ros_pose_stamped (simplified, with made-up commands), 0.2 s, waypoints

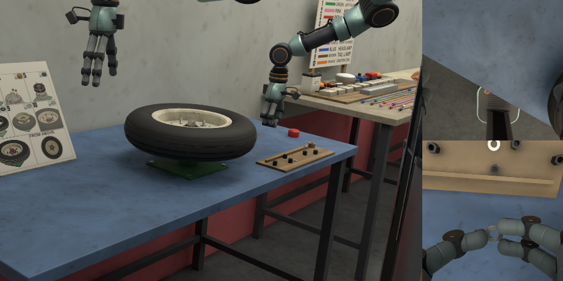R 264 -506 101, 0 0 -100, 39 92 0, 8, tips 0 -13 129, 12 12 131, -12 12 131. L 638 91 314, 0 0 -100, 0 -100 0, 126, tips 0 75 145, 12 -74 147, -12 -74 147. Base. Camera 242 1267 528, 12 -96 -27, -99 -15 9
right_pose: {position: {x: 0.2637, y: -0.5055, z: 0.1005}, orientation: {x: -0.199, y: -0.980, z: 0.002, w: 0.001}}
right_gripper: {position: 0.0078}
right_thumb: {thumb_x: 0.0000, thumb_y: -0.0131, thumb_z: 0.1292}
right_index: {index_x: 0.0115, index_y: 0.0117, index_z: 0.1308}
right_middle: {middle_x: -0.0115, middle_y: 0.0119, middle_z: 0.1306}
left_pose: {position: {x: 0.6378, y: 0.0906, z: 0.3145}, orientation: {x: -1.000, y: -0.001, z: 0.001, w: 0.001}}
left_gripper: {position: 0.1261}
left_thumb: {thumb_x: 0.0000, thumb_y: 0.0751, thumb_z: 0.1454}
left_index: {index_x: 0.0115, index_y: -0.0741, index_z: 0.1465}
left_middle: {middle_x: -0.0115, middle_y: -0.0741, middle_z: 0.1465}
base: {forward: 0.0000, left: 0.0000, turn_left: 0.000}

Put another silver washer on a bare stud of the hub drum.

right_pose: {position: {x: 0.3037, y: -0.4811, z: 0.1312}, orientation: {x: -0.225, y: -0.974, z: 0.002, w: 0.002}}
right_gripper: {position: 0.0000}
right_thumb: {thumb_x: 0.0000, thumb_y: -0.0088, thumb_z: 0.1263}
right_index: {index_x: 0.0115, index_y: 0.0079, index_z: 0.1287}
right_middle: {middle_x: -0.0115, middle_y: 0.0080, middle_z: 0.1286}
left_pose: {position: {x: 0.6374, y: 0.0902, z: 0.3146}, orientation: {x: -1.000, y: 0.000, z: 0.001, w: 0.000}}
base: {forward: 0.0000, left: -0.0002, turn_left: 0.000}
